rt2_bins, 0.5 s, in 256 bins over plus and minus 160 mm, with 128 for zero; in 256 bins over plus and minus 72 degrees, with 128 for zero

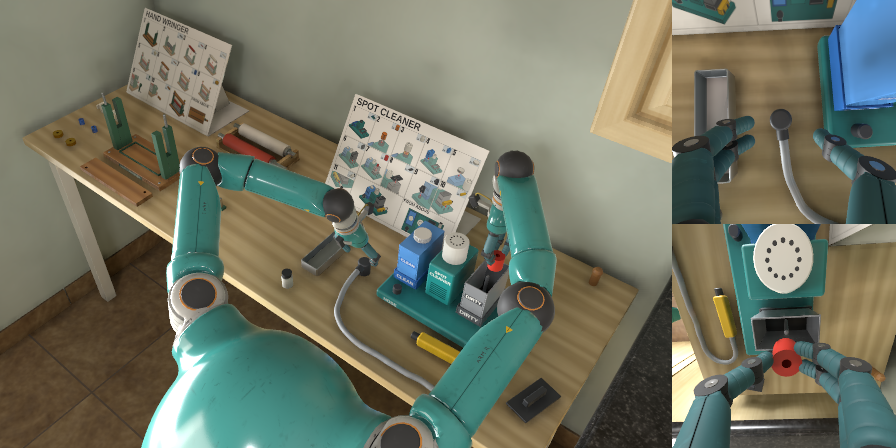R 629 -95 213, -1 -3 -100, 100 1 -1, 23, tips 0 -19 145, 12 19 146, -12 23 146. L 544 205 87, 38 -2 -93, -10 -99 -1, 64, tips 0 41 145, 12 -40 146, -12 -40 147. Base. Camera -340 -430 1219, 56 46 -69, 63 -78 0

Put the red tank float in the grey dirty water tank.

0 127 136 117 128 128 129 238 128 128 128 128 128 128 128 128 128 128 128 128 128 128 128 124 128 128 128 128 128 128 128 128 128 128 128 128
